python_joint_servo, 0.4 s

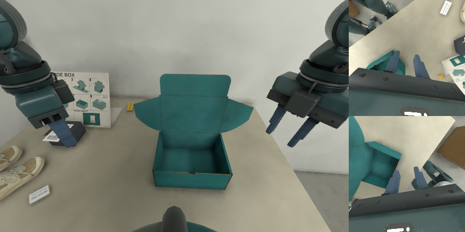R joints 145 59 -122 125 -59 89 -67, 332 -238 336, 1 1 -100, -81 -58 -1, 36. L joints 135 61 -111 126 -62 94 15, 330 235 335, 1 0 -100, 73 68 1, 36. Torso joints 423. Base. Head 0 39. Camera 115 -1 562, 78 0 -63, 0 -100 0
right.servo_j([2.530, 1.030, -2.124, 2.190, -1.036, 1.555, -1.168])
right.gripper.move(0.036)
left.servo_j([2.361, 1.059, -1.930, 2.193, -1.079, 1.638, 0.257])
left.gripper.move(0.036)
torso.move(0.423)
base.move(0.000, 0.000, 0.000)
head.move(-0.001, 0.680)

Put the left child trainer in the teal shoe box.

right.servo_j([2.531, 1.032, -2.124, 2.190, -1.036, 1.556, -1.168])
left.servo_j([2.362, 1.058, -1.930, 2.193, -1.078, 1.638, 0.258])
base.move(-0.002, 0.058, 0.095)
